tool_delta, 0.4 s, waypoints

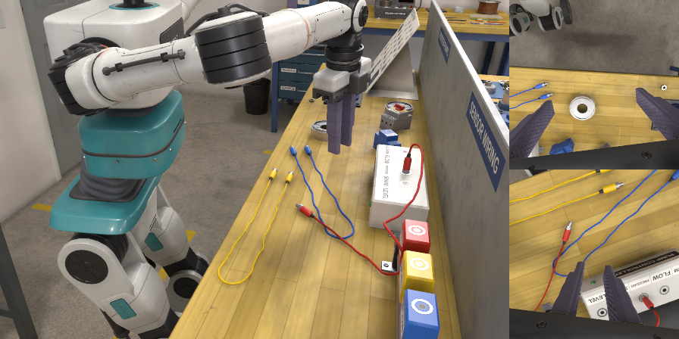R 176 384 824, 7 99 8, 68 -10 73, 30. L 104 264 1299, 0 100 0, 7 0 100, 128. Base. Camera 548, 0 48 88, 100 0 0

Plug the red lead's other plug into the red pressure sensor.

R496438548504554519500 L500500500
